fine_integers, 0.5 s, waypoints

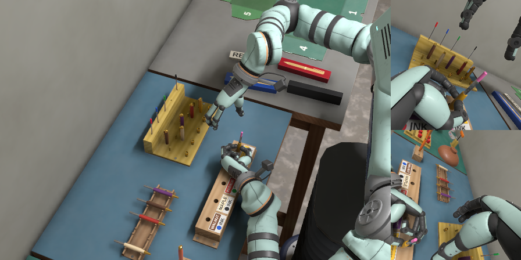R 443 -31 1014, 0 0 -100, 71 70 0, 66, tips 13 0 106, 18 77 106, 3 79 105. L 407 -32 914, -8 -97 -22, -99 6 9, 0, tips 14 -30 90, 15 -48 92, 6 -37 54. Base. Camera 319 777 1999, 15 -60 -78, -97 -24 0
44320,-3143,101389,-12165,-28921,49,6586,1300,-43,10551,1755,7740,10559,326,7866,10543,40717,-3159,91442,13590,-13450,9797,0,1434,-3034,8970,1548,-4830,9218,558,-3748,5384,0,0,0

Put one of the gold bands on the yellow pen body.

49740,-5538,100336,-9438,-30002,-12,3202,1313,1389,10505,1751,5559,10565,329,5491,10555,40627,-3148,91452,13592,-13447,9801,0,1476,-3151,8973,1618,-4261,8865,557,-3699,5448,-1,10,3
